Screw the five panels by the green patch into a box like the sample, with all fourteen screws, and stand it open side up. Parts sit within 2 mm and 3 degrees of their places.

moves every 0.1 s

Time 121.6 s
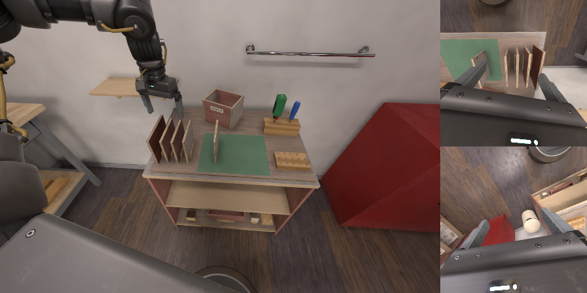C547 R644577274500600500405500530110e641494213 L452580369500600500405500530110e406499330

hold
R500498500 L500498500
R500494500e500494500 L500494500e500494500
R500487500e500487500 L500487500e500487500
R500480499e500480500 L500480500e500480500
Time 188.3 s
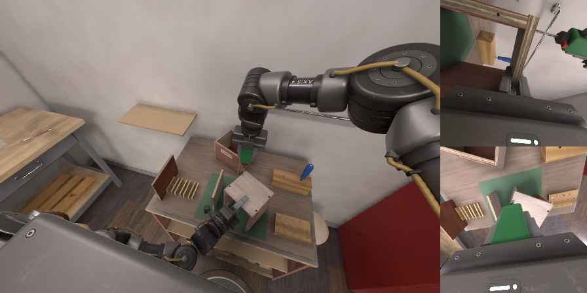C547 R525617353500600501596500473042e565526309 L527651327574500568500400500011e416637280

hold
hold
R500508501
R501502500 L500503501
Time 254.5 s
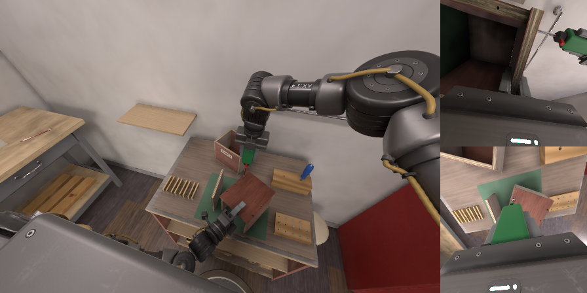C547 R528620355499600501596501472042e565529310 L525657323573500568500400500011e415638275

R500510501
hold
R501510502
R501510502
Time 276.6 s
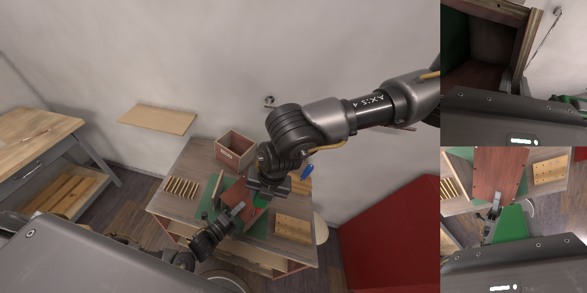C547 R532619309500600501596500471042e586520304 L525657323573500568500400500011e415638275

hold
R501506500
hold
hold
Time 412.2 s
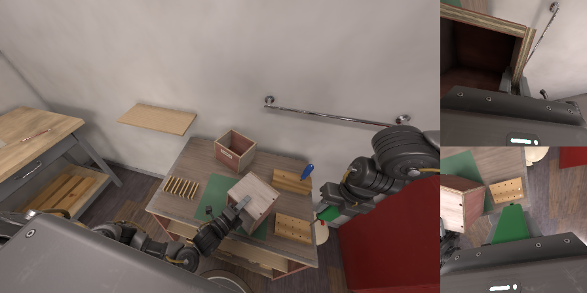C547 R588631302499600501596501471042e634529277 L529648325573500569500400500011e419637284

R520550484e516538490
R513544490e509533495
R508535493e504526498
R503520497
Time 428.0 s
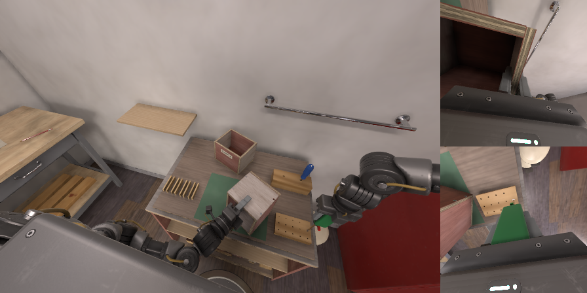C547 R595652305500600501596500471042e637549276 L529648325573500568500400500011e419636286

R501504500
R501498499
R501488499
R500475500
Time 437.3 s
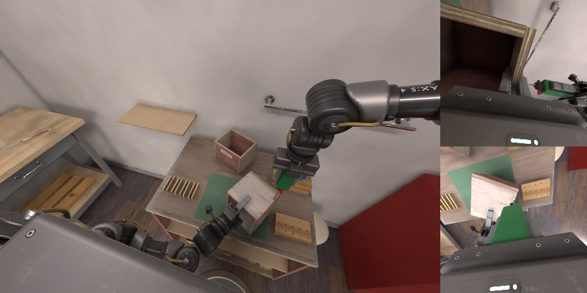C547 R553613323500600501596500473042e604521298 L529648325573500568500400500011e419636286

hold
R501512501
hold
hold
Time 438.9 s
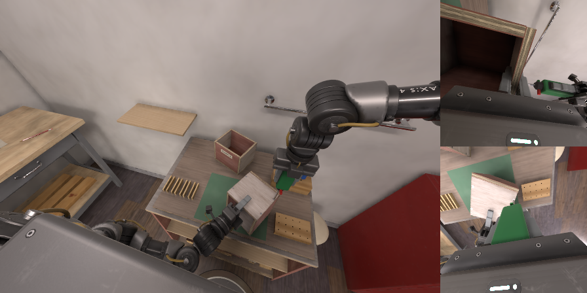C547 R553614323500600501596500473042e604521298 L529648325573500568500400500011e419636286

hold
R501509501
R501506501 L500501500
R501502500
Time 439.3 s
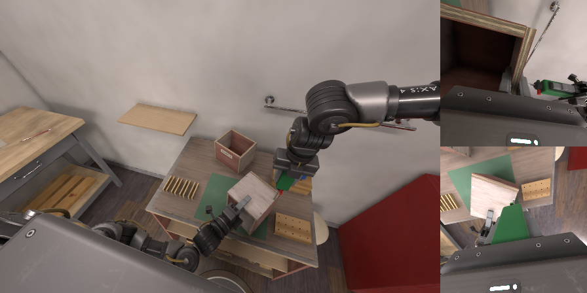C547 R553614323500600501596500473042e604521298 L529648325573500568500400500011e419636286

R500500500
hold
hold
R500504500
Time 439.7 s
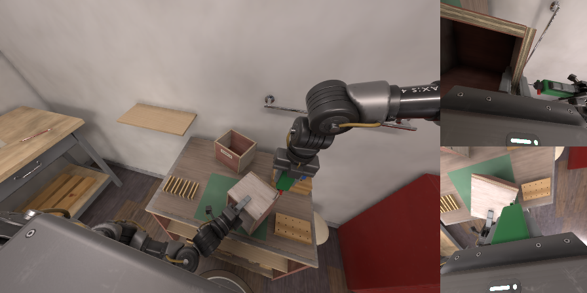C547 R553613322500600501596500472042e604521297 L529648325573500568500400500011e419636285

R501507501
R501510501 L500501501
R501513502
hold
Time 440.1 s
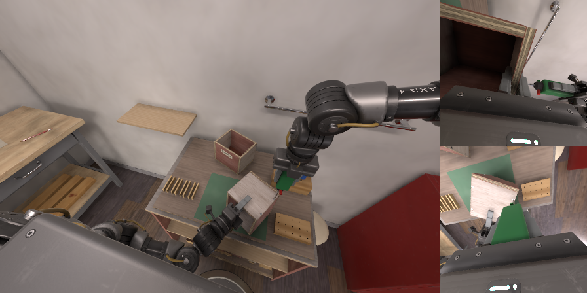C547 R553614323500600501596500472042e604521298 L529648325573500568500400500011e419636286

R501514502
hold
hold
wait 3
R502510501
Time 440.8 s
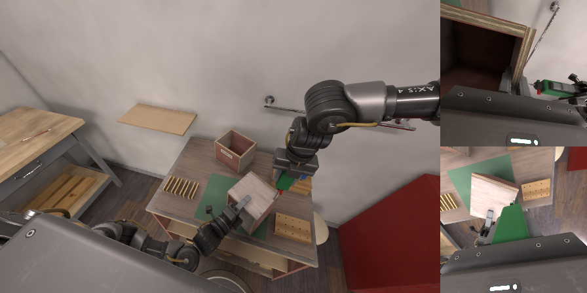C547 R553614323500600501596500473042e604521299 L529648326573500568500400500011e419636286

R502504501
R504495500 L500501500
R509484498 L499500499
R522475495e516479483 L499496499
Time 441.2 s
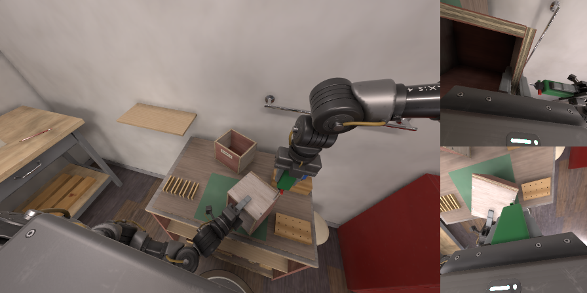C547 R554611322499600501596501471042e606520296 L529648324573500568500400500011e419636285

R534473492e525478476 L500491500
R546480489e535486471 L502484502500501501500
R553488488e540494468 L505479505499504502500
R555498489e539501469 L510479510497507503500
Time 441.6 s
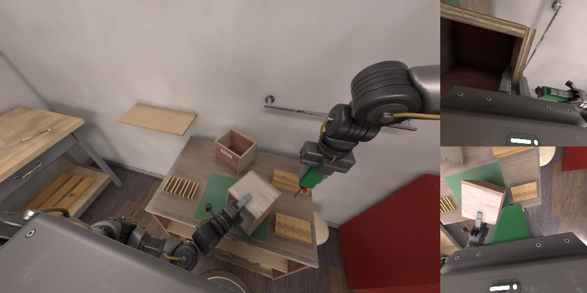C547 R571603318500600501596501471042e619513285 L530644325575505566504400503011e418635288

R551506494e534507473 L514483514495510506500
R538511508e518510488 L516485517494511508500
R523514524e502512504 L517487518494512510500
R507515541e485511520 L517488517494512511500
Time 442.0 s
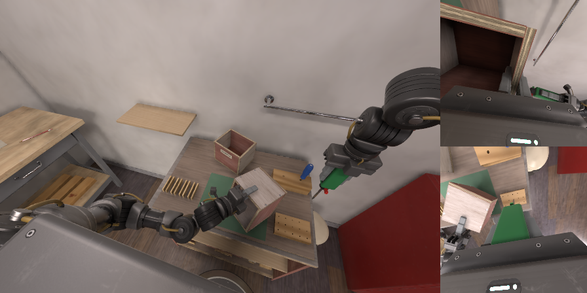C547 R587607321499600500596501471042e627517279 L536639331582524552520403513011e415625307

R497515551 L517489517495512512500
R493517555 L518491515495511513500
R493521554 L519493514495510513500
R494526552 L519495512495508514500
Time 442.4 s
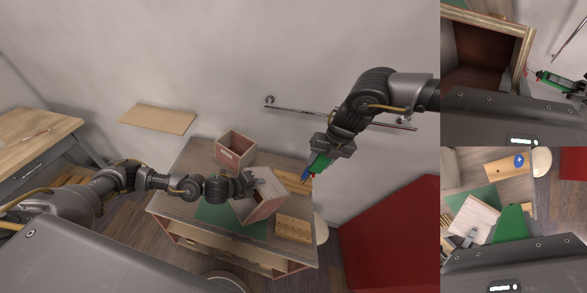C547 R587615342499600500596500471042e616524291 L544637336582545535541411518011e422607328

R494529549 L518496512496507515500
R493534546 L517498511495506516500
R493537541 L514501510495504517500
R493534533 L511505508495501518500
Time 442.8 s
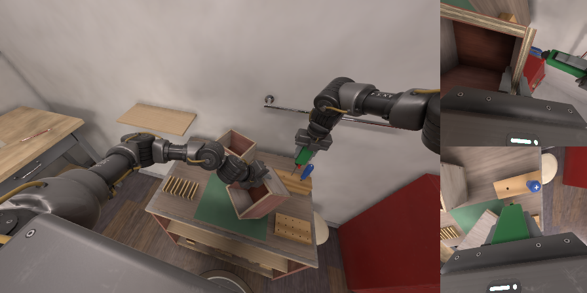C547 R585629361499600500596501471042e598537303 L550638341571566523563425521011e437591340

R495526524 L509507508495499518500
R496515514 L507509507494497518500
R498505505 L504511506494495517500
R498500501 L499513506494493517500
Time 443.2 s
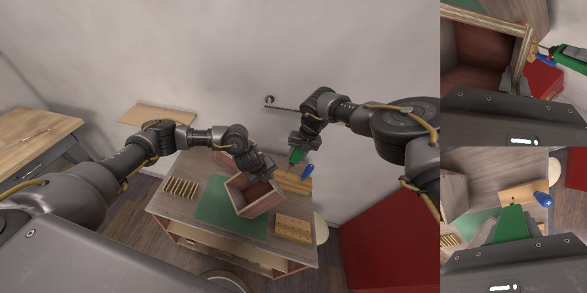C547 R584637367499600500596501471042e588546307 L552643344551584519579446529011e456581343

L496514506493491517500
L493515507493490516500
L491516506493489515500e535487493
L489518506492489515500e533484493
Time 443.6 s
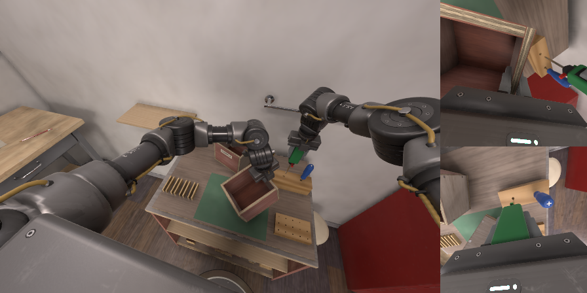C547 R584637368499600501596501471042e587546308 L550650348529594515583467545011e470577341

L487518506491488515500e534481492
L485520506491488515500e533486489
L485519506492489514500e532494486
L485518505492490512500
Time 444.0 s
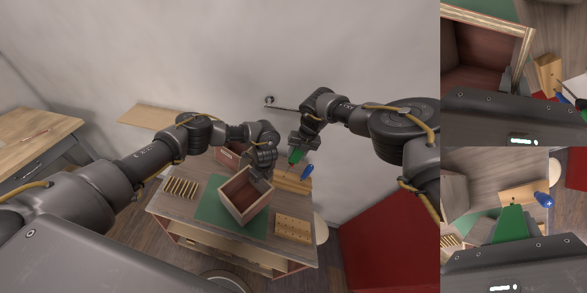C547 R584637368499600501596501471042e587546308 L545660351509599507578489561011e482573337

L487514503493492509500
L492507501496495506500
L495501499
hold
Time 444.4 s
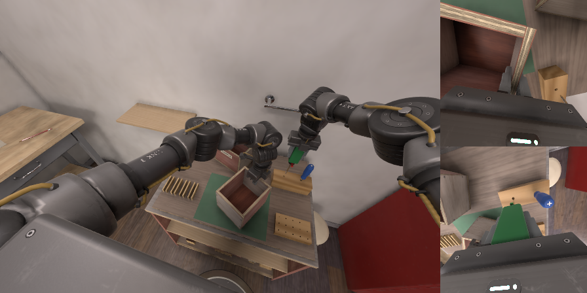C547 R584637368499600501596501471042e587546307 L542664352502600503573497568011e487575333

L498497497498500502500
hold
hold
hold
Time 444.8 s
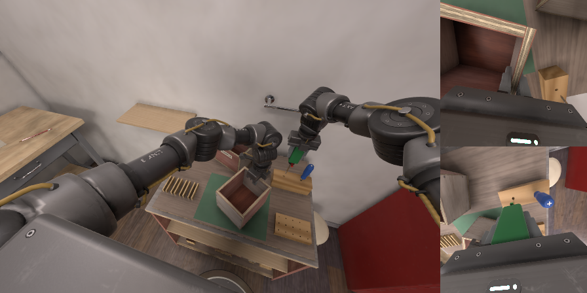C547 R584637368499600501596501471042e587546307 L542664352502600502573497568011e487575333

L498496498
hold
R499497497
hold
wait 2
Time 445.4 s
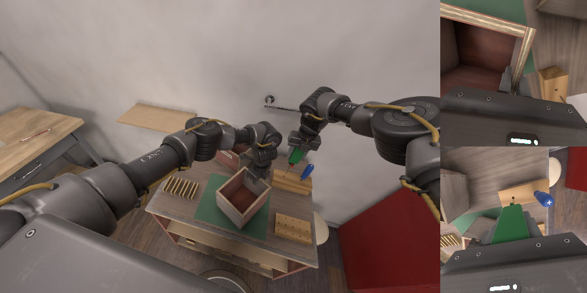C547 R584637367499600501596501471042e588546307 L542664352502600502573497568011e487575333

R500500500 L498498498498500502500
R500503500 L498500498497500503500
R499507501 L498503497497499504500
R499511501 L498504497497499504500
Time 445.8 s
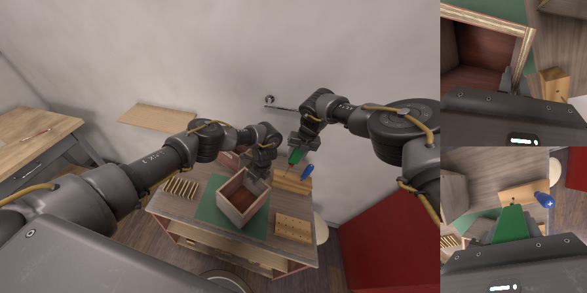C547 R584638368499600501596501471042e587547308 L542666352500600501573499568011e489575332

R500515500 L498504498
R499519499 L498503498497500503523
R499524499 L498501498
R499529499 L498501497
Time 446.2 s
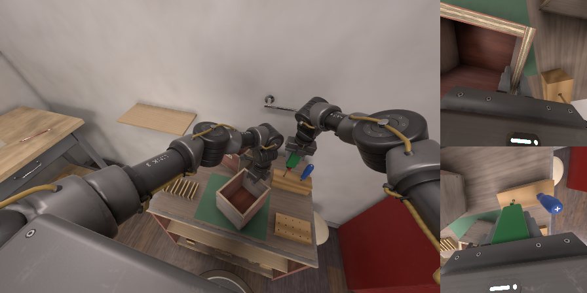C547 R584647368499600501596501471042e584554309 L542668352499600498573502568020e493576329

R500529500
R500526501501500500524
R500518500e490520499 L499500500
R500509499e492514499
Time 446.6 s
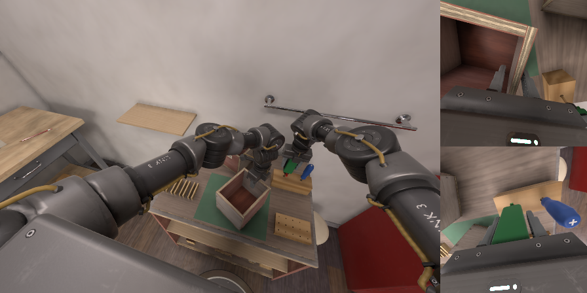C547 R584657368499600501596501471060e580564308 L542668352497600498573504569034e494576328

R499505499e494508501
Re499502500
hold
hold
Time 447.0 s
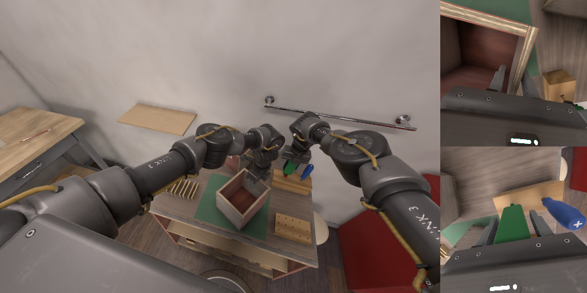C547 R584659369499600501596501471066e579566308 L542668352497600498573504569034e494576328

hold
hold
hold
hold
R500500501
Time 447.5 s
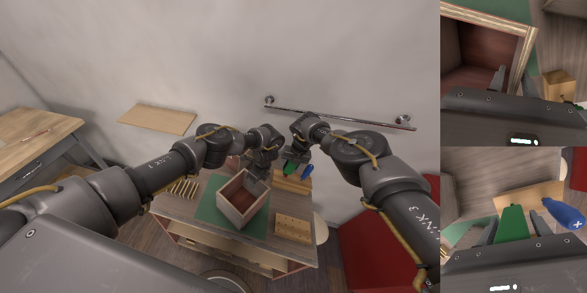C547 R584659369499600501596501471066e579566308 L542668352497600498573504569034e494576328

hold
hold
hold
R500496500 L500497500
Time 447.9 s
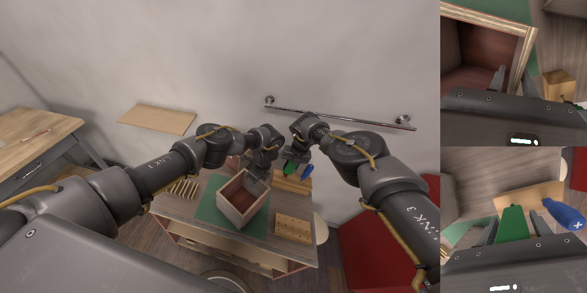C547 R584659369499600501596501471066e578566308 L542668352497600498573504569034e494576328

R500491500 L500492500
R500479500 L500482500
R500468499 L499471500
R500456498 L495462499e482471519
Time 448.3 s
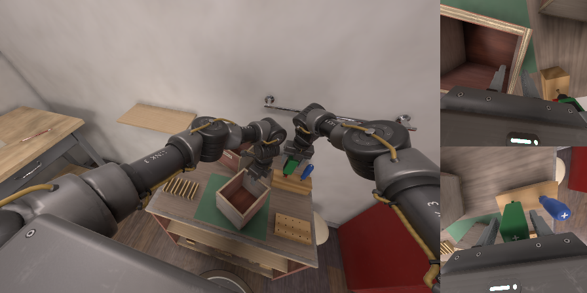C547 R584649369499600502596501471066e582559308 L542660352497600498573503569034e492573331

R499451495499500500500 L489458497e478464523
R497449489 L477459493500500500500e468461527
R494453482 L467463490e459461526
R493459478 L459467489e456457523
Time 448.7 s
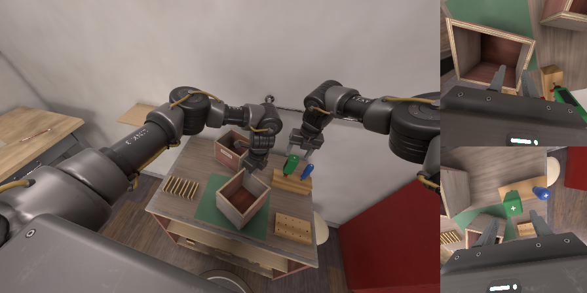C547 R583629364500600501596501471066e593542306 L532644349498600499573502569034e479557342

R492466477 L458470489e459457518
R495477483 L465477490e468464511
R498488490 L476484492e480471505
L488492496
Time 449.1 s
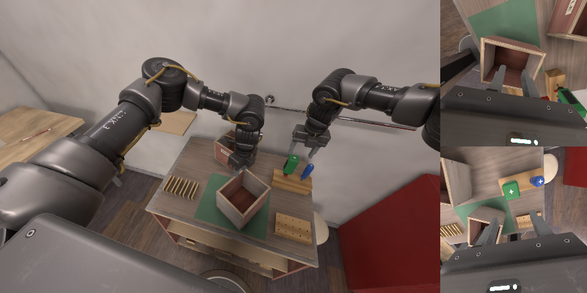C547 R581621358500600501596501471066e601534302 L520635346498600499573502569034e466542347

hold
hold
R499500500
hold
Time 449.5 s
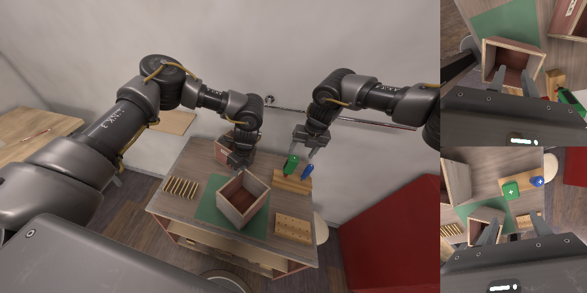C547 R581621358499600501596501471066e601534302 L519635346497600498573503569034e465541347

hold
hold
hold
L500500500
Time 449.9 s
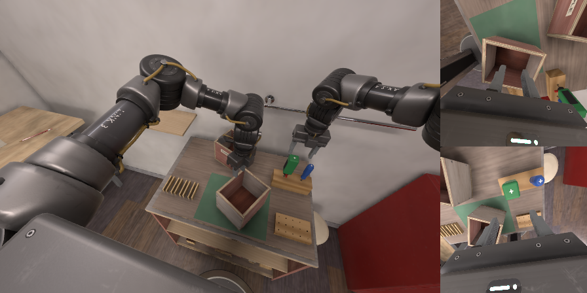C547 R581621358499600501596501471066e601534302 L519635346497600498573503569034e465541347

hold
hold
hold
hold
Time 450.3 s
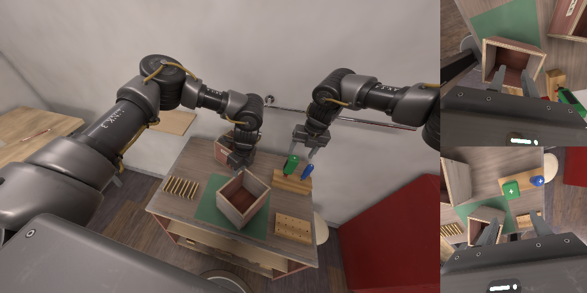C547 R581621358499600501596501471066e601534302 L519635346497600498573503569034e465541347

hold
hold
hold
hold
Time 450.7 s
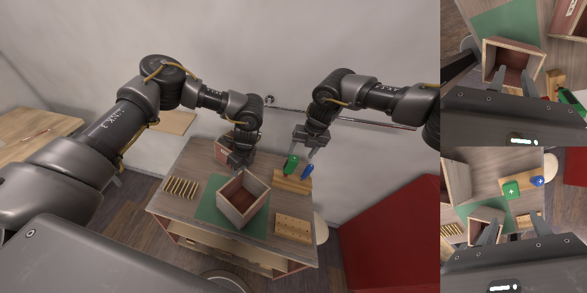C547 R581621358499600501596501471066e601534302 L519635346497600498573503569034e465541347

done
